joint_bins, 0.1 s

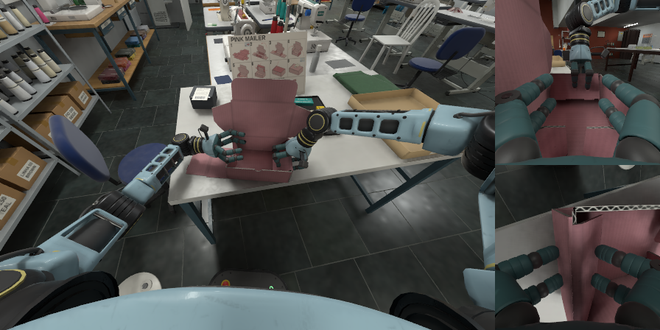R joints 102 35 -123 88 119 -52 -50, 510 -111 833, -1 34 -94, 2 94 34, 37, tips 19 -27 112, 19 27 113, -19 23 108, -19 -24 108. L joints 39 23 -36 57 135 -80 -8, 531 51 905, -6 -99 9, -100 6 0, 60, tips 18 38 131, 19 -38 131, -19 -38 131, -19 38 131. Torso joints 641. Base. Head 3 53. Camera 124 3 1333, 60 3 -80, 6 -100 0

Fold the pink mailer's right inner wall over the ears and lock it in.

129 124 126 126 126 126 133 81 128 128 128 128 128 128 128 128 128 128 128 128 128 128 128 128 128 128 128 139 128 128 128 128 128 128 128 128 128 128 128 128 128 128 128 128 128 128
